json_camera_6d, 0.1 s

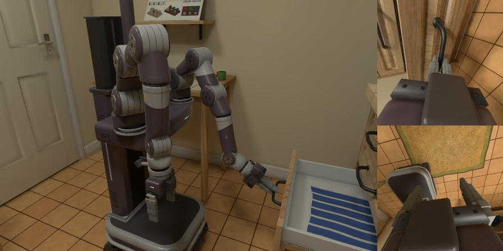R -83 259 822, 2 92 39, -44 35 -83, 94. L 351 269 1067, 77 61 -18, -44 72 54, 12. Base. Camera 1167, -2 -92 -38
{"right": {"position": [-0.083, 0.259, 0.822], "rotation": [0.898, 0.157, -0.410, -0.439, 0.353, -0.826], "gripper": 0.094}, "left": {"position": [0.351, 0.269, 1.067], "rotation": [-0.454, 0.336, -0.825, -0.441, 0.720, 0.536], "gripper": 0.012}, "base": [0.000, 0.000, 0.000]}

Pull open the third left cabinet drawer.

{"right": {"position": [-0.083, 0.259, 0.822], "rotation": [0.898, 0.156, -0.411, -0.439, 0.353, -0.826], "gripper": 0.094}, "left": {"position": [0.345, 0.268, 1.071], "rotation": [-0.454, 0.339, -0.824, -0.443, 0.717, 0.539], "gripper": 0.000}, "base": [0.000, 0.000, 0.000]}
